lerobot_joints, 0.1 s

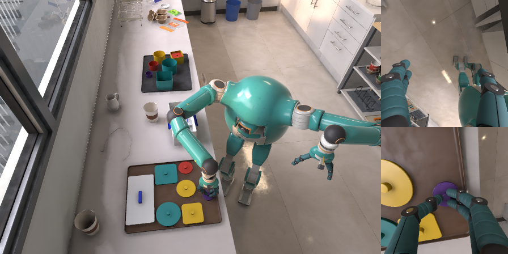R joints 119 47 -87 84 100 -81 -50, 560 -70 857, 0 1 -100, -36 93 1, 6, tips 0 -11 145, 12 12 146, -12 12 146. L joints 127 104 -66 121 -58 108 -38, 362 325 1064, 0 0 -100, 0 -100 0, 126, tips 0 75 145, 12 -74 147, -12 -74 147. Torso joints 382. Base. Camera 1136 113 2025, -60 -29 -75, -43 90 0
{"right_j1.pos": 119.1, "right_j2.pos": 47.0, "right_j3.pos": -86.8, "right_j4.pos": 84.0, "right_j5.pos": 100.3, "right_j6.pos": -81.0, "right_j7.pos": -49.5, "right_grip.pos": 5, "right_thumb_x.pos": 0.0, "right_thumb_y.pos": -11.2, "right_thumb_z.pos": 144.8, "right_index_x.pos": 11.5, "right_index_y.pos": 11.7, "right_index_z.pos": 146.1, "right_middle_x.pos": -11.5, "right_middle_y.pos": 12.0, "right_middle_z.pos": 146.4, "left_j1.pos": 126.9, "left_j2.pos": 104.0, "left_j3.pos": -65.6, "left_j4.pos": 120.9, "left_j5.pos": -58.1, "left_j6.pos": 107.9, "left_j7.pos": -38.1, "left_grip.pos": 100, "left_thumb_x.pos": 0.0, "left_thumb_y.pos": 75.1, "left_thumb_z.pos": 145.4, "left_index_x.pos": 11.5, "left_index_y.pos": -74.1, "left_index_z.pos": 146.5, "left_middle_x.pos": -11.5, "left_middle_y.pos": -74.1, "left_middle_z.pos": 146.5, "t1.pos": 382.3, "forward.pos": 0.0, "left.pos": 0.0, "turn_left.pos": 0.0}

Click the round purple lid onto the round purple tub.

{"right_j1.pos": 120.7, "right_j2.pos": 47.5, "right_j3.pos": -85.6, "right_j4.pos": 83.9, "right_j5.pos": 101.6, "right_j6.pos": -83.3, "right_j7.pos": -49.8, "right_grip.pos": 0, "right_thumb_x.pos": 0.0, "right_thumb_y.pos": 5.1, "right_thumb_z.pos": 137.3, "right_index_x.pos": 11.5, "right_index_y.pos": -1.4, "right_index_z.pos": 140.2, "right_middle_x.pos": -11.5, "right_middle_y.pos": -2.5, "right_middle_z.pos": 140.5, "left_j1.pos": 126.9, "left_j2.pos": 104.1, "left_j3.pos": -65.6, "left_j4.pos": 120.9, "left_j5.pos": -58.1, "left_j6.pos": 107.9, "left_j7.pos": -38.1, "left_grip.pos": 100, "left_thumb_x.pos": 0.0, "left_thumb_y.pos": 75.1, "left_thumb_z.pos": 145.4, "left_index_x.pos": 11.5, "left_index_y.pos": -74.1, "left_index_z.pos": 146.5, "left_middle_x.pos": -11.5, "left_middle_y.pos": -74.1, "left_middle_z.pos": 146.5, "t1.pos": 382.3, "forward.pos": 0.0, "left.pos": 0.1, "turn_left.pos": 0.0}
